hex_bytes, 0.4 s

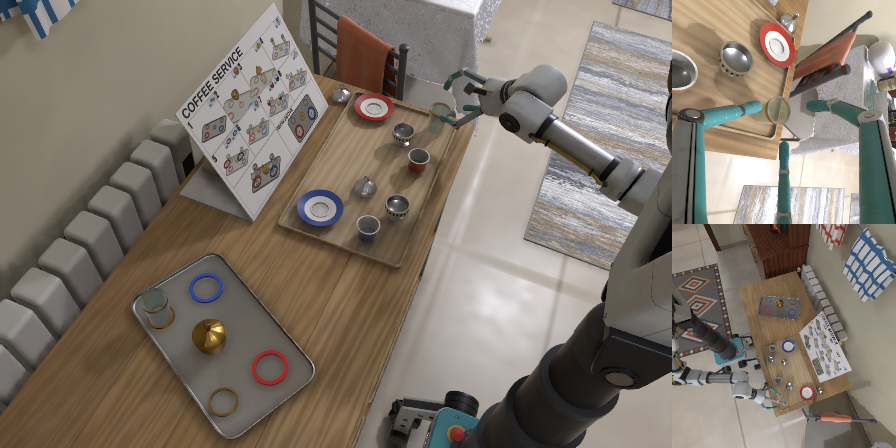R 324 935 1064, -38 69 61, 56 -36 75, 69, tips 0 -41 199, 35 20 200, -35 21 200. Base. Camera 1049, 4 80 60, 100 -5 0

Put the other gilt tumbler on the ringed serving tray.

8117FE85D8008008009AD800800800800800800800800800800800800
